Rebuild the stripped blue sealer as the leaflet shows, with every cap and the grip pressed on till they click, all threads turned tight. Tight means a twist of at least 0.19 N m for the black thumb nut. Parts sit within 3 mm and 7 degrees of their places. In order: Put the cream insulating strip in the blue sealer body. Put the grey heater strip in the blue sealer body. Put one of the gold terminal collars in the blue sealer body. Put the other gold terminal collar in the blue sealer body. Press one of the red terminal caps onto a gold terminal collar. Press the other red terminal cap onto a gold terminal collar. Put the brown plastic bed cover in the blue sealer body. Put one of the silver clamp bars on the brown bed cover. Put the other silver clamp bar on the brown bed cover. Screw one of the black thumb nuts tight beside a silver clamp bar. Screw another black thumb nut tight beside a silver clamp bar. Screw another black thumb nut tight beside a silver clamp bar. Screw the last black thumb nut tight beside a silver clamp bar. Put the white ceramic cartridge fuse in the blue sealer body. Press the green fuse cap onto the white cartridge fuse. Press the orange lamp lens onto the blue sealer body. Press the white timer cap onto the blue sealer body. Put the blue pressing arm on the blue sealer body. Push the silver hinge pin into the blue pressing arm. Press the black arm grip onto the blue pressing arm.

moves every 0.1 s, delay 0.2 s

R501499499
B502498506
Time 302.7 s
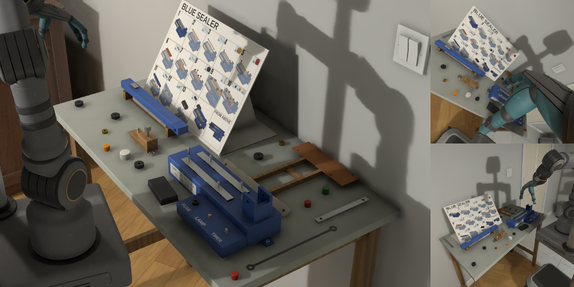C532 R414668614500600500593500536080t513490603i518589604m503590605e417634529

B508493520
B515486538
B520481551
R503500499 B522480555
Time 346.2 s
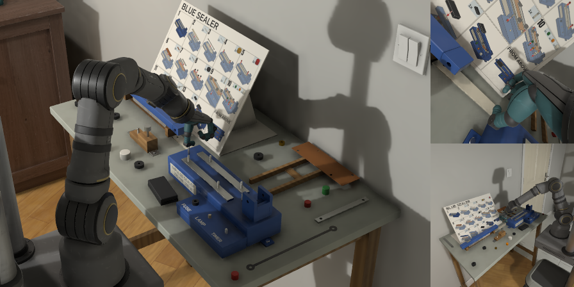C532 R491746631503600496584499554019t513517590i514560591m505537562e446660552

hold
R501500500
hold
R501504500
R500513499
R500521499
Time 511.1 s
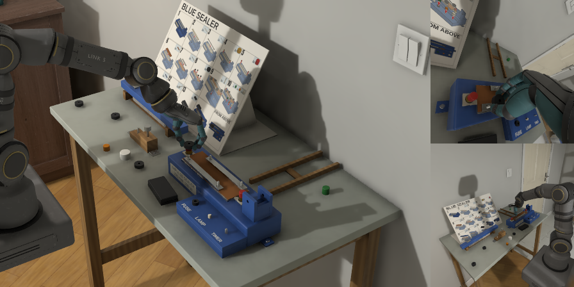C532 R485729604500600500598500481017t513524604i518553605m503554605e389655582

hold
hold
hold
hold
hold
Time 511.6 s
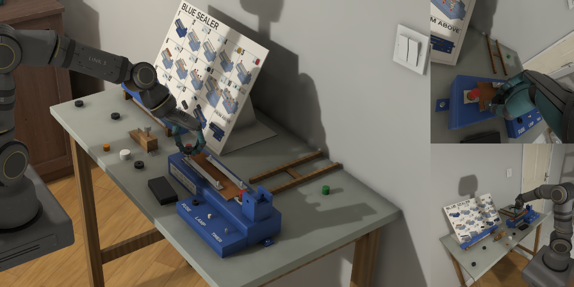C532 R485731603500600500598500480017t513524604i518553605m503554605e390655582

R501500500
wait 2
R501502500
R501504500
R501505500
R500504500
R500504500
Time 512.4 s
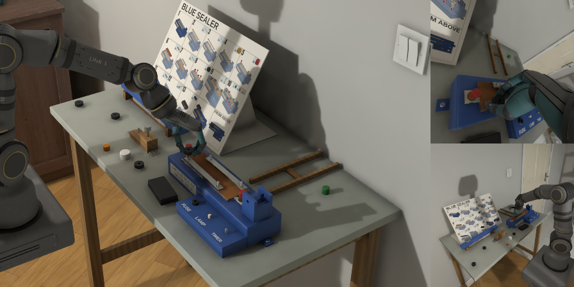C532 R485731603500600500598500480017t513524604i518553605m503554605e390655583

R500504500
hold
hold
hold
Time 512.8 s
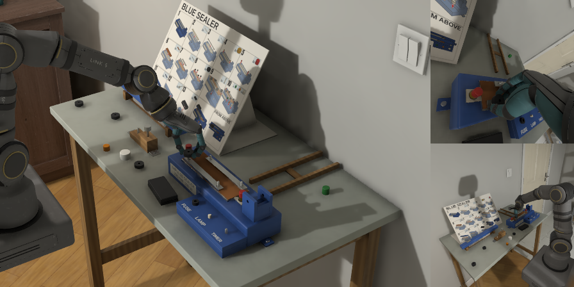C532 R485733604500600500598500480017t513524604i518553605m503554605e390655583

R501502500
R501503500
R501505500
R500505500
hold
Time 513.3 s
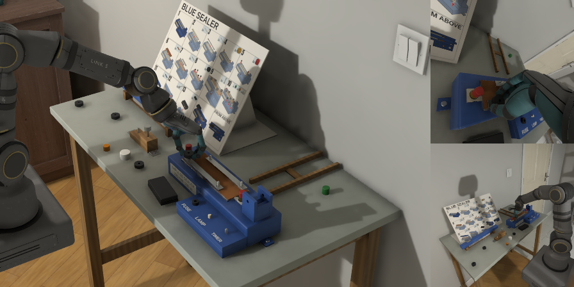C532 R485734604500600500598500480017t513524604i518553605m503554605e391655584

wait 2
R501500499t500508498i500495498m501497499
R500499498t501500500i500499500m500499500
Rt500499500i500501500m500501500
R500499498t500499500i500502500m500502500
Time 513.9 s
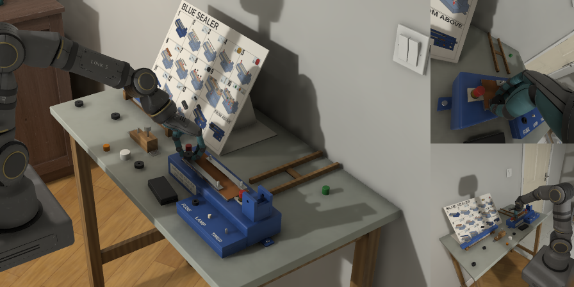C532 R485734604500600500598500480017t513523604i518552605m503554605e391655584

Rt499498500i500502500m500503500
Ri500502500
hold
hold
R502500507
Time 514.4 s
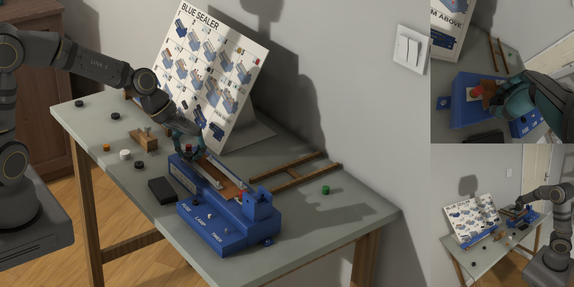C532 R485734603500600500598500480024t513520604i518556605m503557605e391655584

R502500513t500501500i500501500m500501500
R498500518i500502500
R492500514t500501500
R488500490t500499500
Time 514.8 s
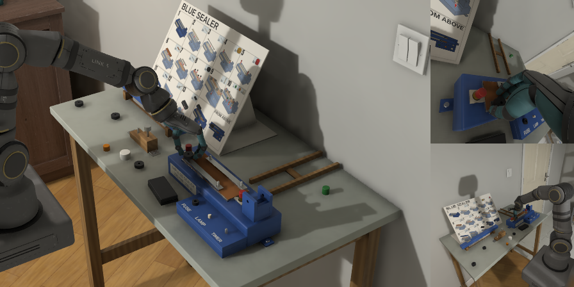C532 R485734606500600500598500480024t513520604i518557605m503558605e391655584

R489500465t500499500
R502500460m500496499
R515501473m500493498
R522500509i499495499m500498499
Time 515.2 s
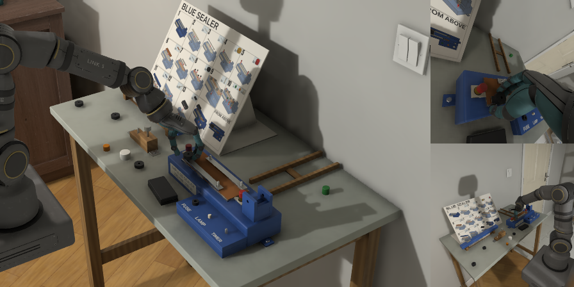C532 R483734602501600500598500481029t513520604i519563606m503561606e389655582

R519500536i499499500
R501500540m500501501
R485500527t507505500
R478500491t505506500
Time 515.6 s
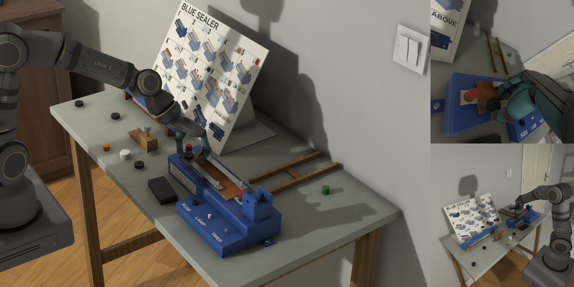C532 R488734606500600500598500480030t509515605i517558605m503558605e393656587

R482500463t501502500
R500500459
R515501473m500494498
R522500509i500496499m500498499
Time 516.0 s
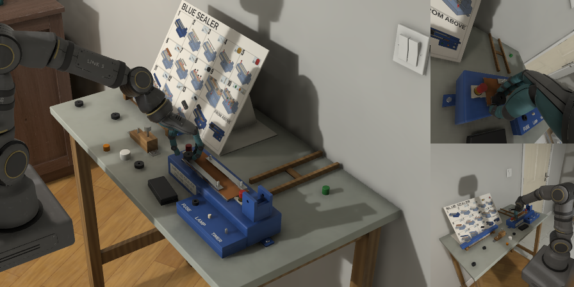C532 R483734602501600500598499481030t513520604i518563606m503562606e389655582

R519501536
R501501540
R485500527t507505500
R478500491t505506499
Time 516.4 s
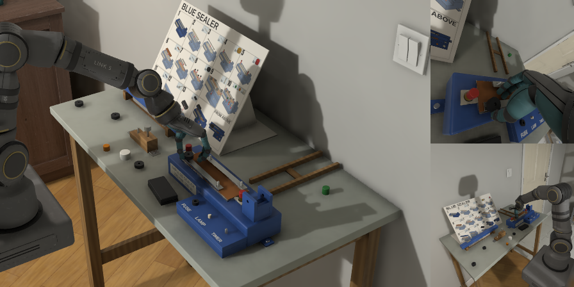C532 R488734604500600500598500480032t506513604i518558605m503558605e392656586

R482499463t502502500
R500500459m500499500
R515501473t500499500m500494499
R522500509
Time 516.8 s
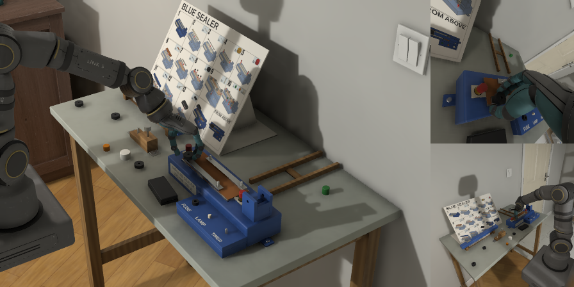C532 R483734602501600500598499481029t513520604i519563606m504561606e389655582

R519500536
R501500540
R485500526t506506500m500501500
R478501491t504506500
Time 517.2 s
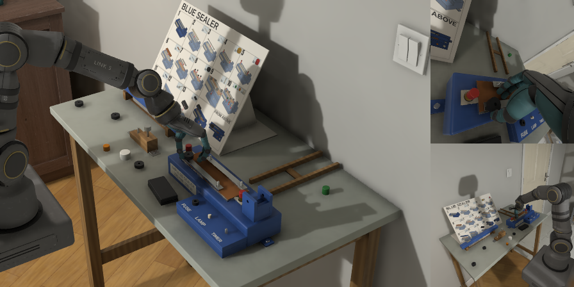C532 R488734604500600500598500480032t507513604i518558605m504558605e392656586

R482500463t501502500
R500500459
R515501473m499494499
R523500509e515505528
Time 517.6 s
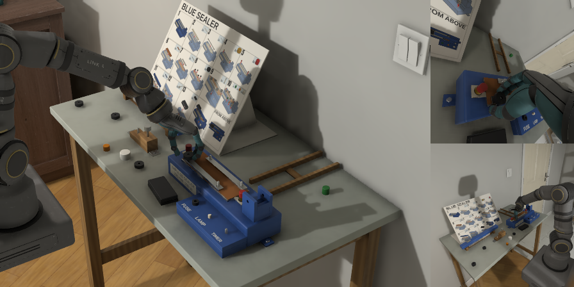C532 R483734602501600501598499481030t513520604i519563606m504562606e389655582

R519500537m500499500e516507536
R501500540
R485500527
R478500490t505506500
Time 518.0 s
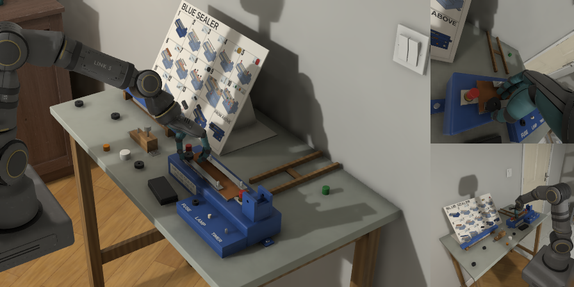C532 R488734604500600500598500480032t506513604i518558605m503558605e392656587

R482500463t501502500
R500500459
R515501474i499498500m499494498
R523500509i499496500
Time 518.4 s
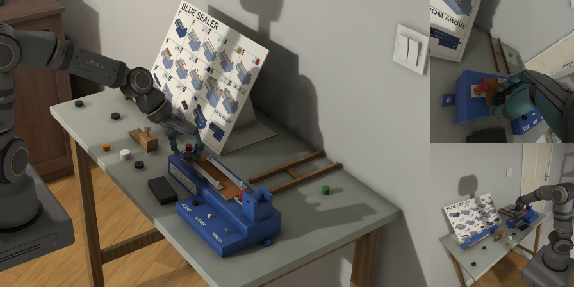C532 R483734602501600501598499481029t513520604i519563606m504561606e389655582

R519500537m500499500
R501501540m500501500
R485500527t508505500
R478500491t506506500
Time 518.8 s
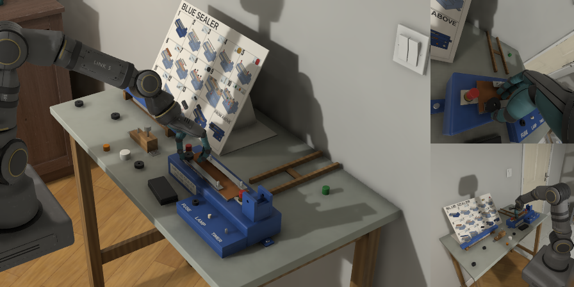C532 R488734606500600500598500480031t508515605i518558606m503558605e392656590

R482500462t501502500
R500501459m500498500
R515502474m500494499
R523500509m500498500
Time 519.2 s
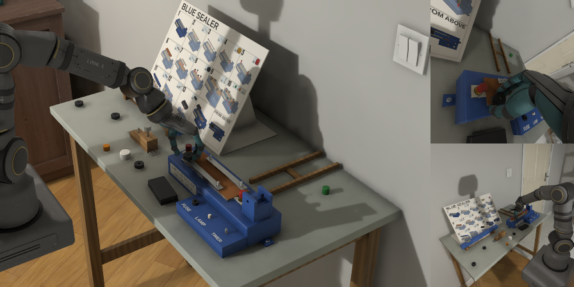C532 R483734600500600501598500480028t513520605i518562606m503560605e388655581

R519500537
R501500540
R485499527t508505500
R478500491
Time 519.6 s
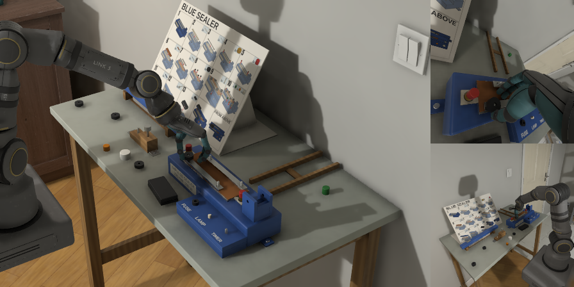C532 R488735604500600500598500480032t505513605i518558606m503558605e392656589

R482500462
R499502459500500501500
R515502474t499500500e505503517
R523500509e512508543
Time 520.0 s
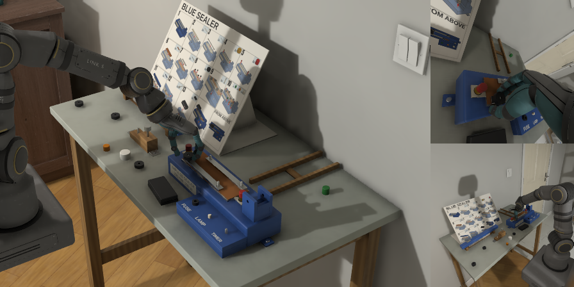C532 R483734602501600501598499481029t513520604i518563606m504561606e389655583

R522499537
R514499537
R508500526t508505500
Rt508510500
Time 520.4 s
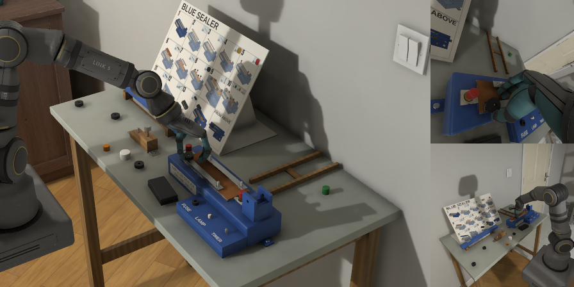C532 R488735604499600500598501480034t505512604i518558606m503559605e391657591

Rt503504500
Rt500501500
hold
R493499501
